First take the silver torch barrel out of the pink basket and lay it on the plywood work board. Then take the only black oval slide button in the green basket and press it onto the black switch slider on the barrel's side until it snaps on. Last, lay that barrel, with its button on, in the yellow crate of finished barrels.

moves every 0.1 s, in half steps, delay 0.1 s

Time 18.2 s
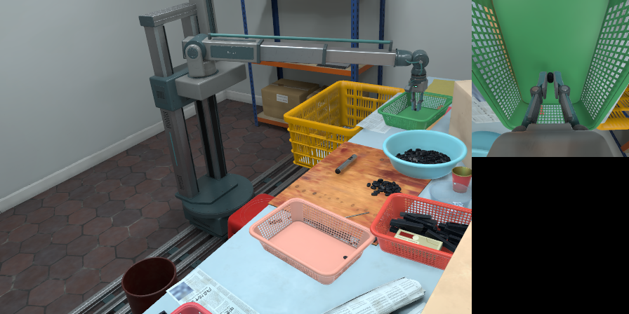C528 R681711719500600500427500569012e657654726

R439406443
R419436424
R405468409
R399486405
R396496401500498500500
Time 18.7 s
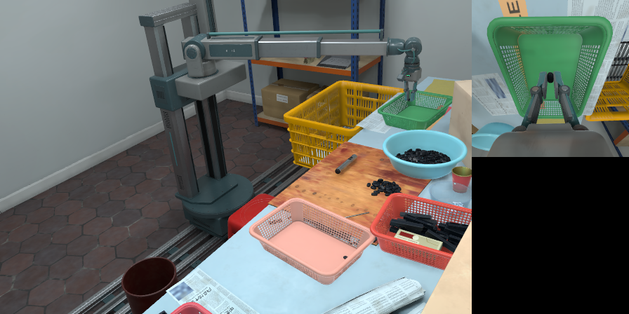C528 R667695706500600500428500569012e645637715

R396500401
R395500403
R395502403
R396500401
R396500401
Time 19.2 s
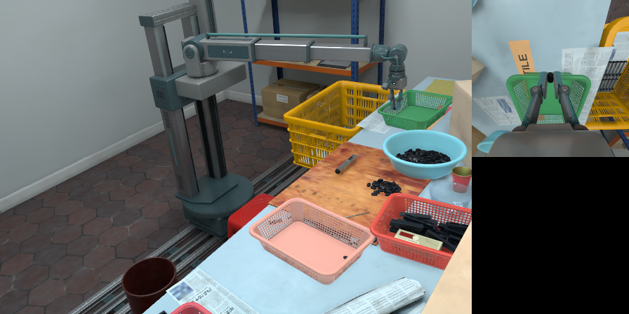C528 R642695683501600500427500568012e620637694

R396500401499498502500
R396500401
R397500402
R397500402
R397500404
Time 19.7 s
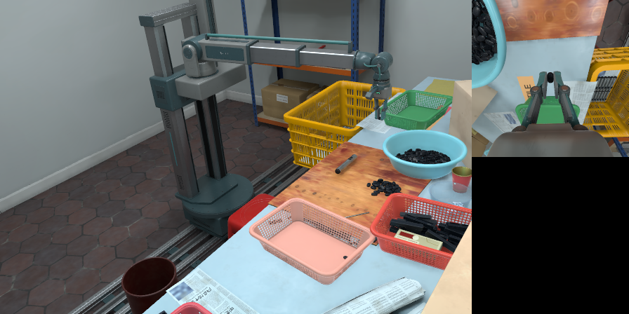C528 R623694664500600500426500567012e603637679

R395500403
R396500401
R396502401500498500500
R397506402
R400518407
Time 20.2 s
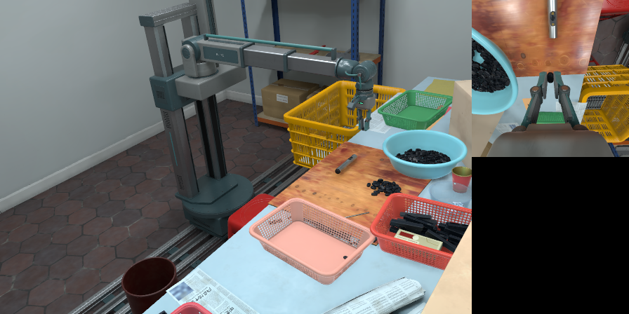C528 R598695642500600500426500567012e579637658

R416544420
R434570439
R461578463
R480568481
R493542495
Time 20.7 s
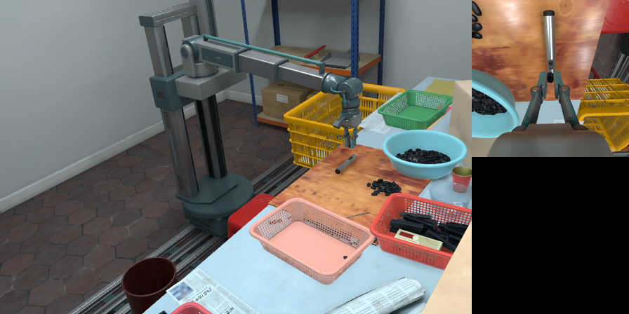C528 R586706630500600500426500567012e568645648

hold
hold
hold
hold
R502514501
R502528501
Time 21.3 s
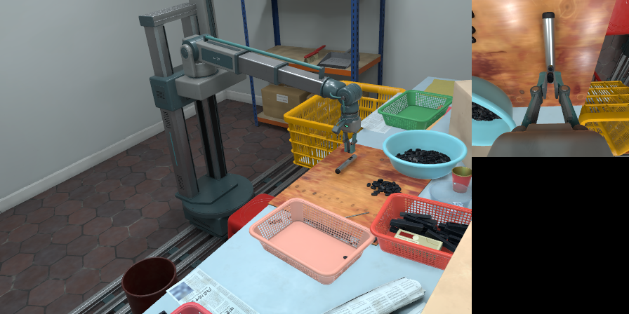C528 R585710630500600500426500567012e568650647

R502538501
R500540500
R499534502
R499526502
R500518500
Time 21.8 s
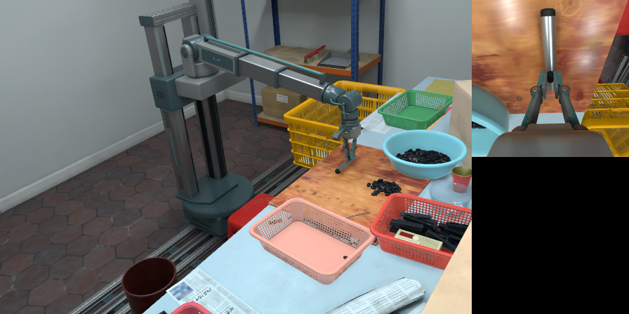C528 R585717630500600500426500567012e568656647

R500514500
R500518500
R500520500
R500522500
hold
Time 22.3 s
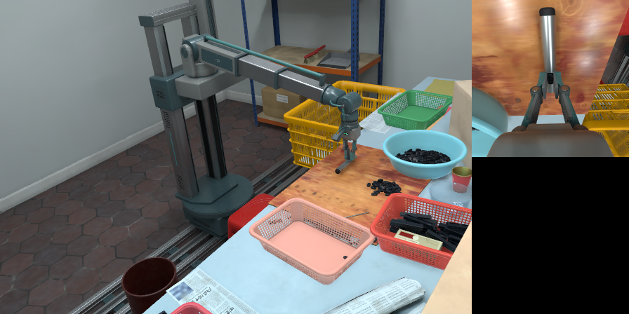C528 R585718630501600500426501567012e568658647

hold
R500512500
R500504500
R500498500
R500494500
R500492500
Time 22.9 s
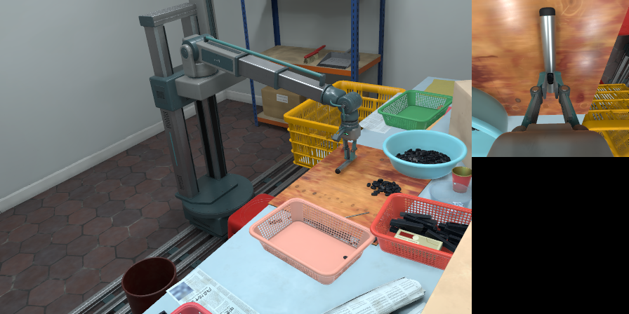C528 R585718630500600500426500567012e568658648

hold
hold
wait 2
R500504500
R500508500
hold
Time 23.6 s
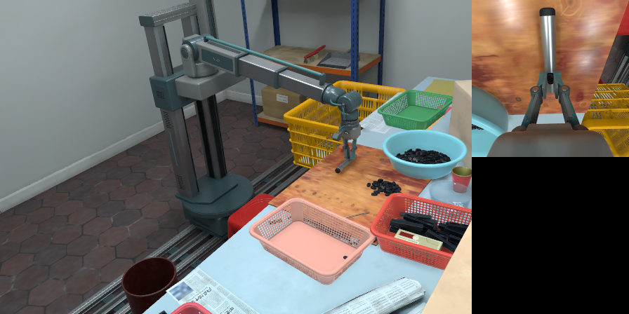C528 R585717630500600500426500567012e568657647

R500504500500500500522
hold
hold
hold
hold
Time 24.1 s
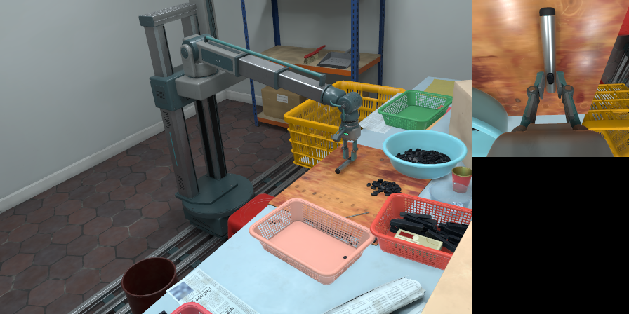C528 R585718630500600500426500567027e568658647

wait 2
R502508501
R502516501
R502524501
R502526501
hold
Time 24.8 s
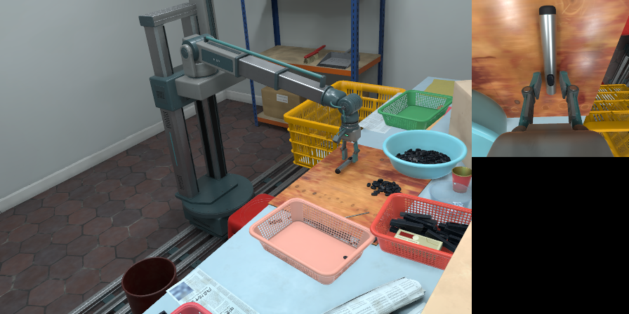C528 R585720630500600500426500567034e568659648

R500510500
hold
hold
hold
R500500500500500500466
hold
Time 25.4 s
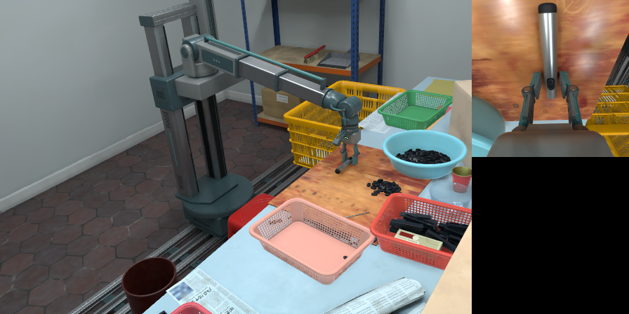C528 R586723630500600500426500567034e568662647

hold
hold
hold
hold
R500492504
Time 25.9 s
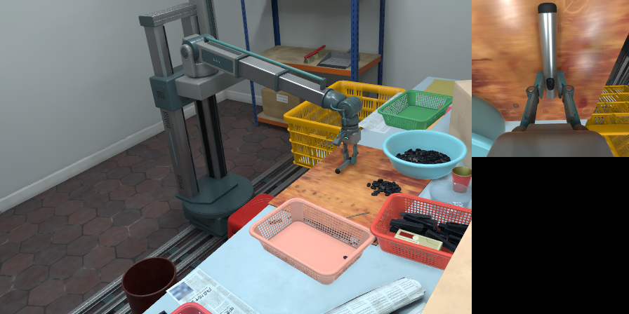C528 R586723630500600500426500567022e568662647

R504476510
R509450525
R515424543
R520412567
R528414589
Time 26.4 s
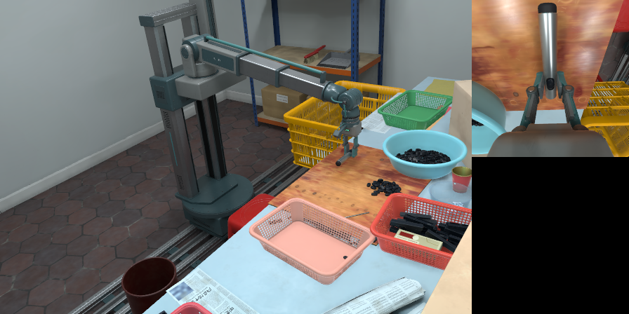C528 R588712636500600500426500567022e570652653

R535432609
R541454622
R542474630
R543484634
R544488637
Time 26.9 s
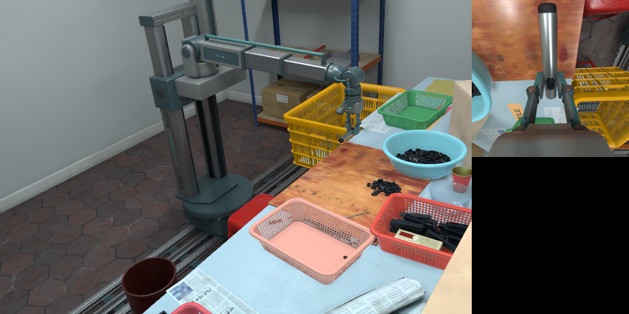C528 R596702661500600500426500567022e576643676

R541490638500498500500
R537492638
R532496638
R529500641
R524504642
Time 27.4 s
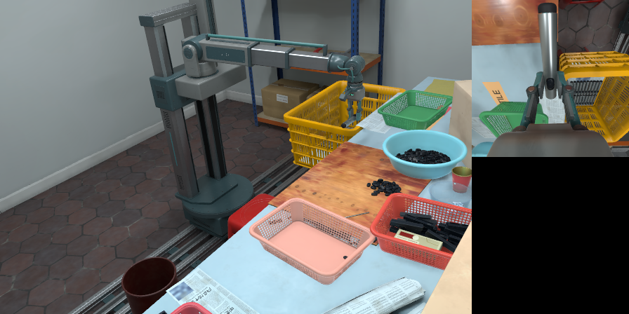C528 R603700687500600499425501566022e581642698

R520506642
R514510642
R509512642
R507516641
R505518640
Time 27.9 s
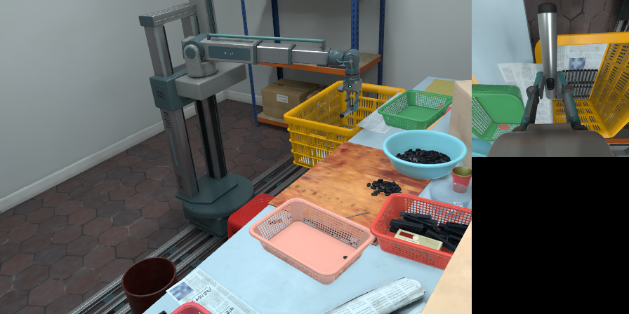C528 R607702717500600499425500566022e584643724

R503522642
R501536636
R499556625
R500582601
R502608570
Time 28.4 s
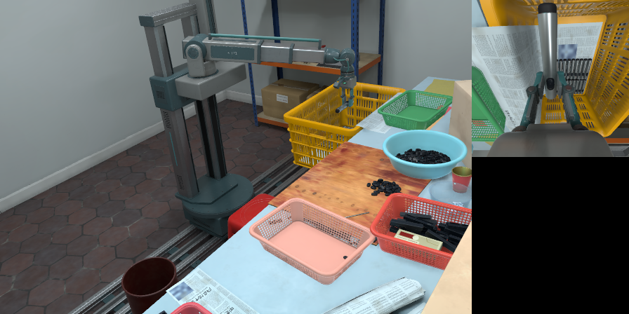C528 R608710746500600499425501566022e583649749

R500628541
R501638520
R500640506
R499642502
R498642499
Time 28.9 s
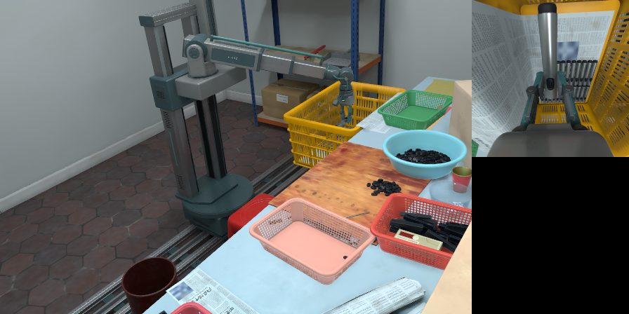C528 R608740753500600500425500566022e584676757

R498642499
R498642499
R500642500
R500640500
R500634500
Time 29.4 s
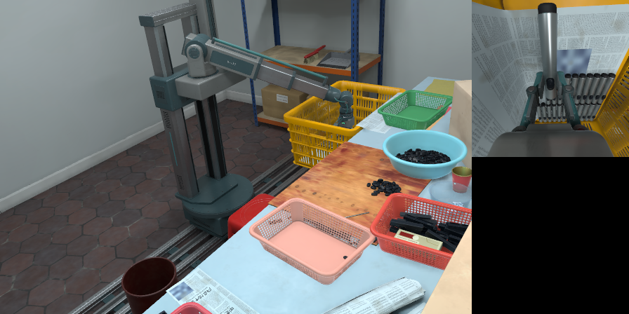C528 R608768753500600500425500566022e585698757

R500618500
R500592500
R500560500
hold
R500510500
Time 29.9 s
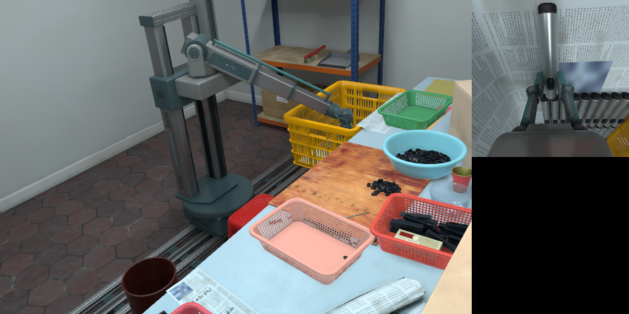C528 R608789753500600500425500566022e586720757

hold
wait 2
R500502500
R500506500
R500512500
R500514500
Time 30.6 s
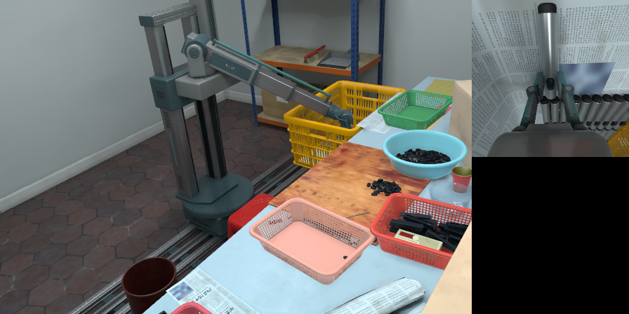C528 R608790753500600500425500566022e586721757

R500514500
R500514500
R500514500
R500516500
R500500500
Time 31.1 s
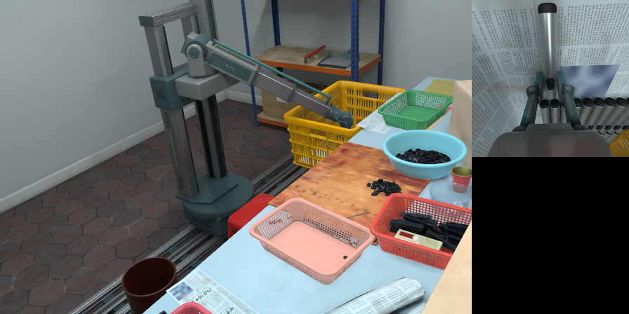C528 R608792753500600500425500566022e587723757

hold
hold
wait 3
R498500499500500500516
hold
hold
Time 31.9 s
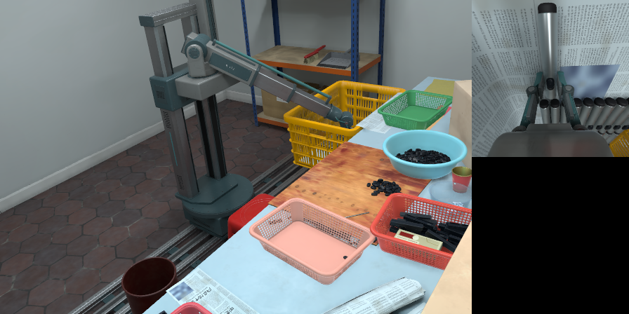C528 R608792753500600500425500566022e587723757

hold
hold
hold
R500498500
R500484500
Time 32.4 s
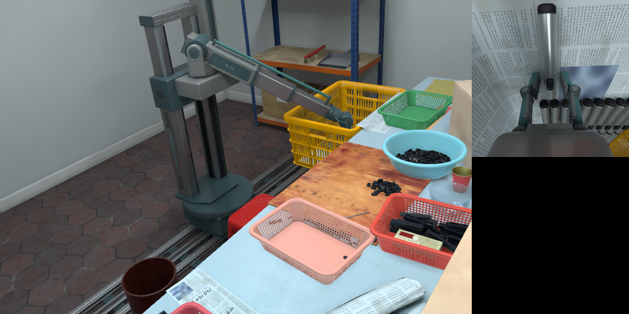C528 R608792753500600500425500566038e586723757

R500466500
R500434500
R500406500
R500382500
R500370500500500500522
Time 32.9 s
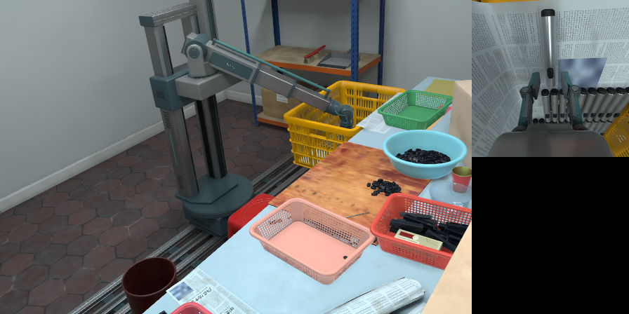C528 R608781753500600500425500566038e586714757

R500364500
R500362500
R500362500
R500362500
R500362500
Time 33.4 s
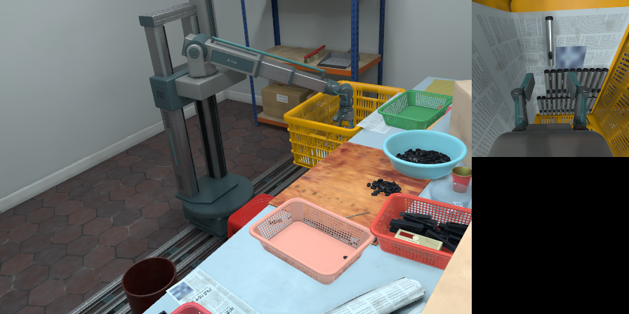C528 R608752753500600500425500566060e584689757

R500364500
R500368500
R500374500
R500396500
R500424500
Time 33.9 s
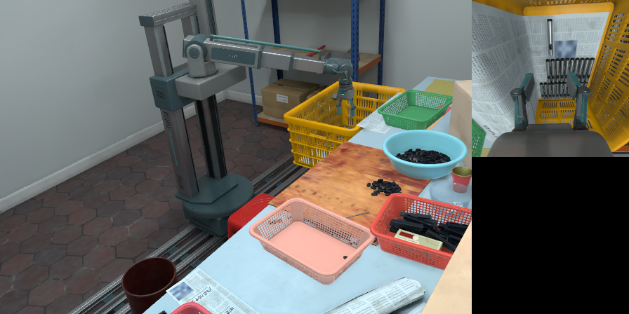C528 R608724753500600500425500566060e583664757

R500456500
hold
hold
hold
hold
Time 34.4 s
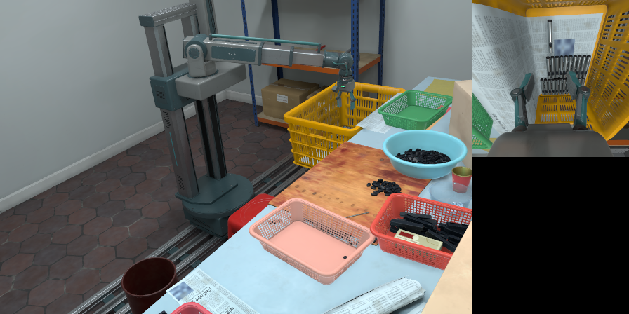C528 R608716753500600500425500566060e583655757

hold
hold
hold
hold
hold
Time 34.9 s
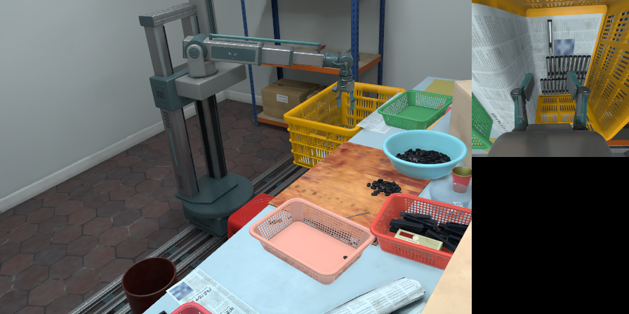C528 R608716753500600500425500566060e583655757

hold
hold
hold
hold
hold
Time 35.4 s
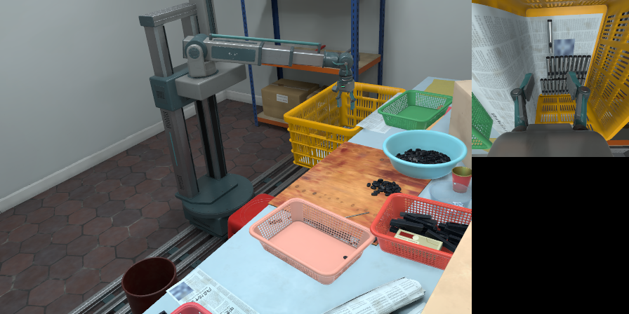C528 R608716753500600500425500566060e583655757

done
